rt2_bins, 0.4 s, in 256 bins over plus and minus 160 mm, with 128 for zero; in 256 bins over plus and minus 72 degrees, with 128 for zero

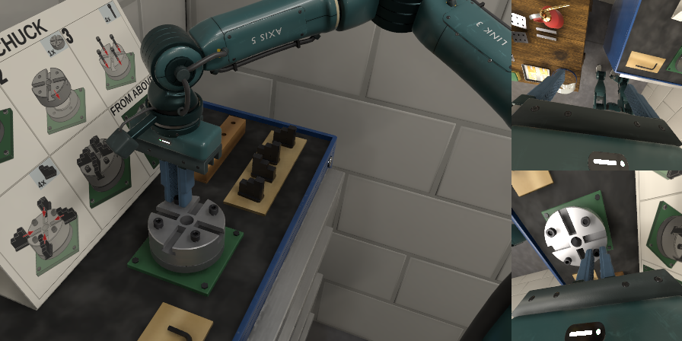R 525 -183 77, 1 0 -100, 100 -4 1, 12. L 435 259 285, 0 0 -100, 0 -100 0, 110. Base. Camera 245 276 552, 27 -73 -63, -92 -38 6

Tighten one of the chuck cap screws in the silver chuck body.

0 128 128 128 128 128 85 193 128 128 128 128 128 128 0 128 128 128
